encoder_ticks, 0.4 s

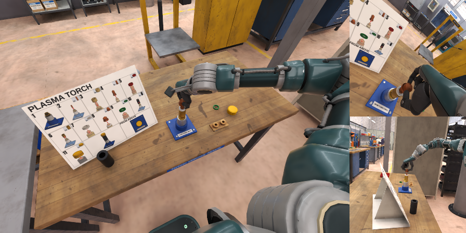R joints 99 70 -112 122 50 -58 67, 505 -236 184, 0 0 -100, 100 -1 0, 10, tips 18 29 106, 18 63 108, 6 45 63, -11 43 56, -22 42 51. Torso joints 765. Base. Head -24 53. Camera 122 -34 658, 55 -24 -80, -40 -92 0
3169,2849,771,3441,2614,1393,2808,10,18,29,106,18,63,108,6,45,63,-11,43,56,-22,42,51,765,0,0,2048,1779,2647

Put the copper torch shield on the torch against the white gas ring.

3155,2846,769,3439,2599,1402,2817,0,17,32,105,19,57,106,7,45,63,-11,44,55,-21,41,51,765,0,0,2048,1779,2646
